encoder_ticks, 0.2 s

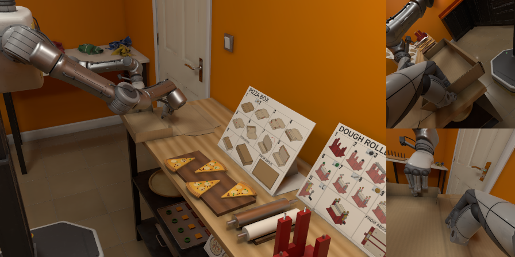R joints 50 15 -49 56 92 -49 -32, 676 56 15, -26 36 -90, 52 84 19, 0, tips 22 48 87, 19 49 134, 7 47 80, -11 43 71. L joints 28 33 -29 91 76 -81 -63, 580 184 21, 0 -3 -100, 11 99 -3, 0, tips 17 -40 134, 19 -53 135, 7 -50 71, -11 -45 61. Torso joints 892. Base. Camera 82 -1601 810, 38 81 -44, 91 -42 0
2618,2220,1495,2689,3100,1489,1684,0,22,48,87,19,49,134,7,47,80,-11,43,71,2371,2419,1724,3083,2917,1123,1331,0,17,-40,134,19,-53,135,7,-50,71,-11,-45,61,892,0,0,2048

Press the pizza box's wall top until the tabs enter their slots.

2618,2206,1497,2655,3104,1488,1659,0,23,48,87,18,52,135,7,47,81,-11,43,71,2400,2419,1726,3057,2948,1089,1341,0,19,-61,126,22,-33,125,7,-50,70,-11,-46,60,892,0,0,2048
